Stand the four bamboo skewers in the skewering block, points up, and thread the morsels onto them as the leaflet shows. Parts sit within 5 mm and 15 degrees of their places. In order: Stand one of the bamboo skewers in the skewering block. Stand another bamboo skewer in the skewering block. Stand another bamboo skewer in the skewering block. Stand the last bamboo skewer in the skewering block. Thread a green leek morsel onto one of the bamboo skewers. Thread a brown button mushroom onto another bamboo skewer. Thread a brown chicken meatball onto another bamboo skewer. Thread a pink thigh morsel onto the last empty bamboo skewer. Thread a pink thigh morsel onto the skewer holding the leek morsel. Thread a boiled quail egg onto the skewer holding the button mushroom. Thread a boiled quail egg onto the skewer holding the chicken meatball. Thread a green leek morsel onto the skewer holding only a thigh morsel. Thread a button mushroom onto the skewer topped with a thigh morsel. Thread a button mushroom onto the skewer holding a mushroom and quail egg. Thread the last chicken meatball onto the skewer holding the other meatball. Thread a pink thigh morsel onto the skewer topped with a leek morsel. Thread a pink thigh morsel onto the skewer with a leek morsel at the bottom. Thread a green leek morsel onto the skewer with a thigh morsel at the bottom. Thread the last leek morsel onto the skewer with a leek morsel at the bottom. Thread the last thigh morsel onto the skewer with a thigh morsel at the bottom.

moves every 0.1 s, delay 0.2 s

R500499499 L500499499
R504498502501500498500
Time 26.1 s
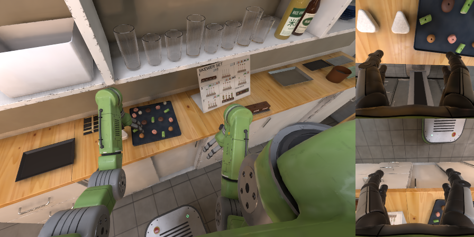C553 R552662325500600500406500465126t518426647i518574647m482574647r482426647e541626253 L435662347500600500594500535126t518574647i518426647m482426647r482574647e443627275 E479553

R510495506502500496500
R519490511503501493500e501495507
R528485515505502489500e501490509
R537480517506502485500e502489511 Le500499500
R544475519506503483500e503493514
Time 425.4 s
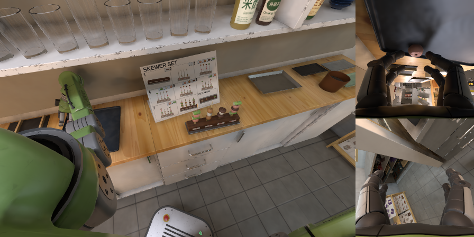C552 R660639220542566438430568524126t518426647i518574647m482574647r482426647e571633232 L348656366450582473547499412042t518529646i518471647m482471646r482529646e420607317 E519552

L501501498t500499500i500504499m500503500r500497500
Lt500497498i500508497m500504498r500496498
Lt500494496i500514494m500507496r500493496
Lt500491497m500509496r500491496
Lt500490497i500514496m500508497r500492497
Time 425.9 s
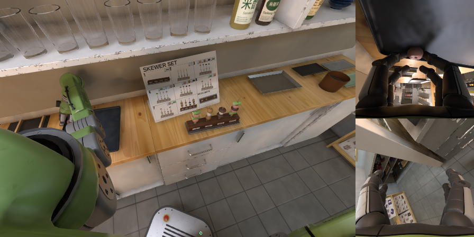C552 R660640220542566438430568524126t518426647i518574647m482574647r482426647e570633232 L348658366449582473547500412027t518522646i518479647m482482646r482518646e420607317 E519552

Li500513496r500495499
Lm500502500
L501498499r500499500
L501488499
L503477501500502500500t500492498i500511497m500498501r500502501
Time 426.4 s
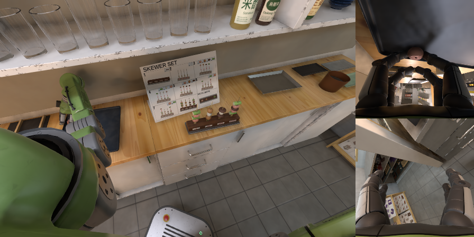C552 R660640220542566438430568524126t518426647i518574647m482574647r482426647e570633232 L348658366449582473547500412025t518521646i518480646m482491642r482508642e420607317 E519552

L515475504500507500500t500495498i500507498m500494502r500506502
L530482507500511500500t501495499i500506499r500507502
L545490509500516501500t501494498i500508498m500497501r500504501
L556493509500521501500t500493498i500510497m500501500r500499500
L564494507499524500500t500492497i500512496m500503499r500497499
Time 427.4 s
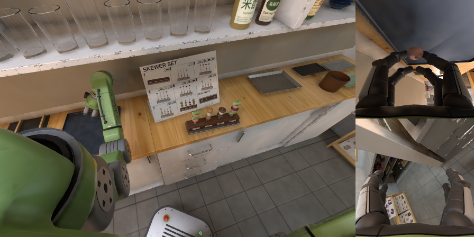C552 R660640220542566438430568524126t518426647i518574647m482574647r482426647e570633232 L389645373442581505494501400025t519521646i518480646m482490643r482510643e442626305 E519552

L567487501500522500500
L567486500500521500500
L566484499500521500500
L565482498500521500500
L565480497500520500500
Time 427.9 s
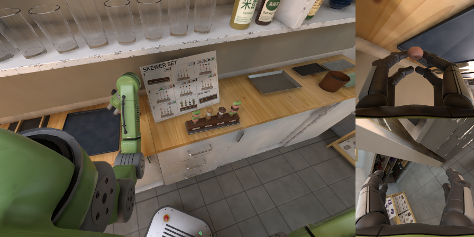C552 R660640220542566438430568524126t518426647i518574647m482574647r482426647e570633232 L424639375448581527456502410025t518521646i518480646m482491642r482509642e456632295 E519552

L564479497500519500500
L564477497500519499500
L564476496500518499500
L563475496500517500500
L562475496500517500500
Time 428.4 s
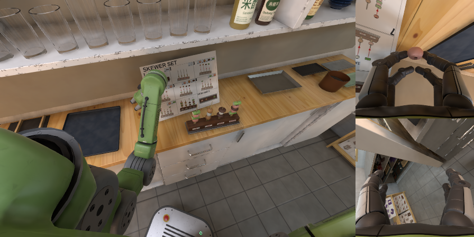C552 R660640220542566438430568524126t518426647i518574647m482574647r482426647e570633232 L458628374460580544427502431025t518521646i518480646m482492642r482509642e466630291 E519552

L562474495500517500500
L561474493500516500500
L561473492501515500500
L560474490501515500500
L557480488499513500500t500491497i501512497m500499501r500501501
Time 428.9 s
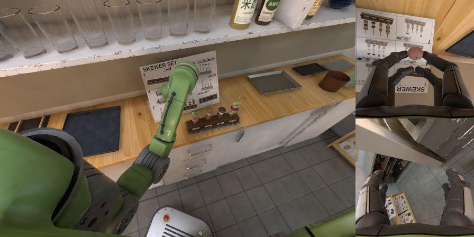C552 R660640220542566438430568524126t518426647i518574647m482574647r482426647e570633232 L491615371474580554411501455025t518521646i518480646m482492642r482509642e478621292 E519552

L552486486498511499500t500490497i501514496m500499500r500499500
L540492487498509499500i501514496m500501500
L529497489498506499500t500491497i501513496m500499500r500501500
L519500492498504499500t500493498i501511497m500498501r500503501
L511501494t500496498i501507498m500494502r500507502
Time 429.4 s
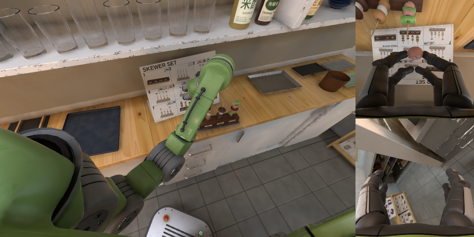C552 R660640220542566438430567524126t518426647i518574647m482574647r482426647e570633232 L518607366484581557403500474025t518521646i518479647m482491643r482508643e490612292 E519552

L504500497i501506498m500494502
Li501506498
Lt500495499i501506499e491484492
Li501507498e491484491
Li502507498
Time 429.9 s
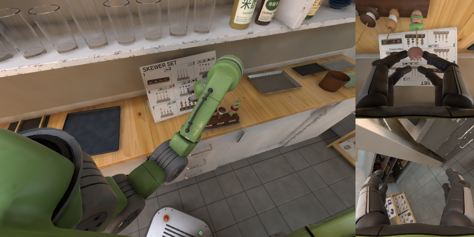C552 R660640220542566438430567524126t518426647i518574647m482574647r482426647e570633232 L523607364486582556403500476026t518521646i518479647m482485645r482515644e492611291 E519552

Li502507498
L497500499i502507498
Li502507498
Li502507498
L498499500i502507498
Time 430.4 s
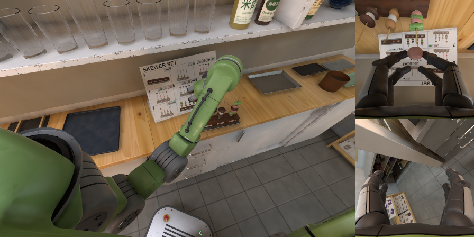C552 R660640220542566438430567524126t518426647i518574647m482574647r482426647e570633232 L522607364486582556403500476026t518521647i518479647m482485645r482515645e492611291 E519552

Li502507498
Li502507498e491484492
Li502507498
Li502507498
Li502507498
Li502507498
Li502507498
Li502507498
Li502507498
Li502507498
Li502507498
L498501500i502507498
L497504502i502507498
L497506503i502507498e497503501
L497506502i503507498e497503500
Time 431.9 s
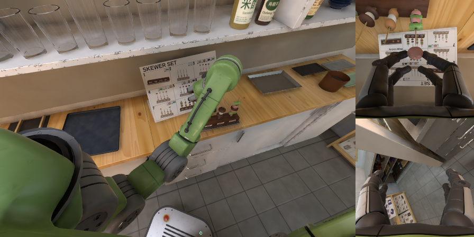C552 R660640220542566438430567524126t518426647i518574647m482574647r482426647e570633232 L522608364486582556403500476026t518521647i518479647m482485645r482515645e492611291 E519552

L498507500i503507498e497503499
L498507499i503507498e497504499
L499505499i503507498e498502499
L499505499i503507498e498502499
Li503507498e498501500
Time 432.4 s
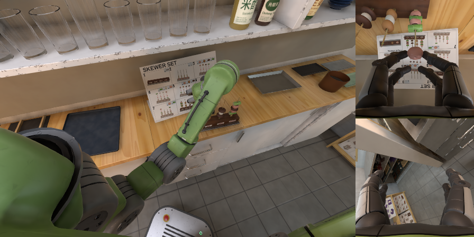C552 R660640220542566438430568524126t518426647i518574647m482574647r482426647e570633232 L521612365486582556403500476026t518521647i518479647m482485645r482515645e491614291 E519552

L499501499i503507498
Li503507498
Li503507498
Li503507498
Re503505501 L498503499i503507498
L499511498i503507498
